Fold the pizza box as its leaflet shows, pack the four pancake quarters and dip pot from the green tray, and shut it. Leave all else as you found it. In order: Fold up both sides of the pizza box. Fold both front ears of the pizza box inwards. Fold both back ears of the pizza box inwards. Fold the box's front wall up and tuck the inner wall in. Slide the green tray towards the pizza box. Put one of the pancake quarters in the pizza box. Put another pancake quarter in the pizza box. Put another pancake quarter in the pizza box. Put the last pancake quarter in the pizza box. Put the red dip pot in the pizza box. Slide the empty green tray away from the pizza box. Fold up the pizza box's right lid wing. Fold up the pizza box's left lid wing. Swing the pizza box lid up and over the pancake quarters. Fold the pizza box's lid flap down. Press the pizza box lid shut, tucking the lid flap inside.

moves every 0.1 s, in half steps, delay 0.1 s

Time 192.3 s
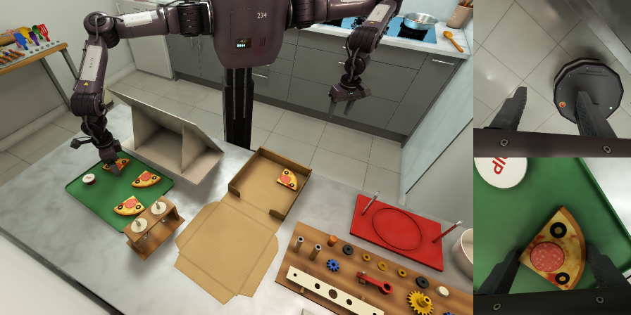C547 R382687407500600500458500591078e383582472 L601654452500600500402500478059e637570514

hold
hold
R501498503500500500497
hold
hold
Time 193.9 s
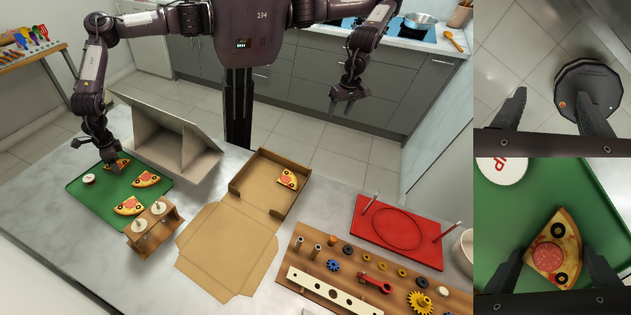C547 R383686406500600500458500591070e383582472 L601654452500600501402500478059e637570514

R521404495
R557420481
R592456467500502500497
R611478457
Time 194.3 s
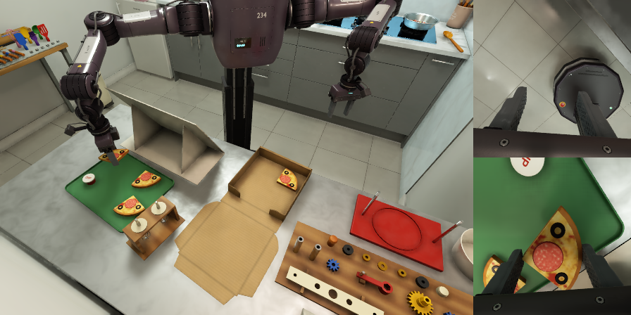C547 R388670404501600499458501591069e382582475 L601654452500600500402500478059e637570514

R613486455502502501500
R613488457500504500500
R611488461
R610488465500502500500
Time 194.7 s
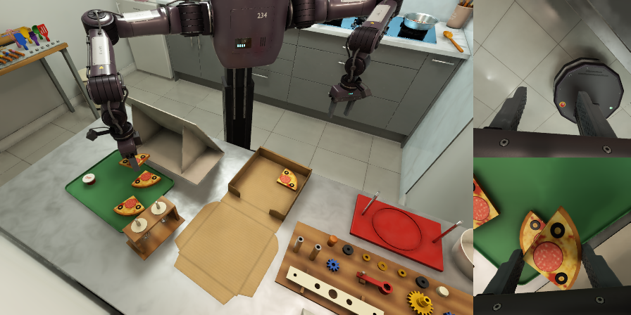C547 R413666394500600500460500592068e389576461 L601654452500600501402500478059e637570513

R610486463500502500497
R612488464498502499500
R614490464498504499500
R613490466
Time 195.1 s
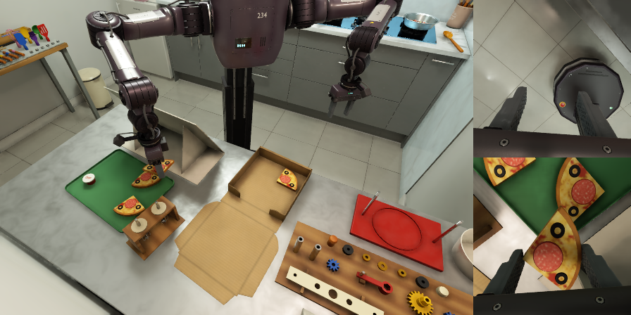C547 R437664385500600500462500592067e400573446 L601654452500600500402500478059e637570514

R614490471500502500500e588480437
R614490475500504500500e592476445
R614490475
R615494480500504500500
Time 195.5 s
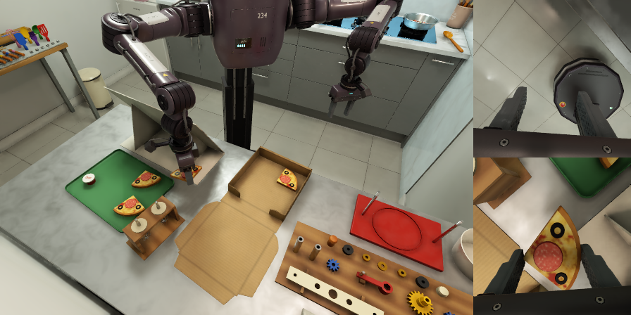C547 R463663378500600500465500594066e418570433 L601654452500600500402500478059e637570514

R615494484
R616496488499504497500
R617496496499506497500e604502480
R616498506500506500500e608500487
